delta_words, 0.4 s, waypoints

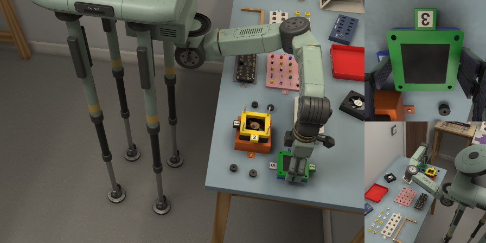R 331 994 664, 0 100 0, -17 0 -99, 89. Base. Camera 1025, 0 77 64, 100 0 0

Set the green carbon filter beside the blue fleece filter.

R up 1 tipaway 0 open 13 B500500500
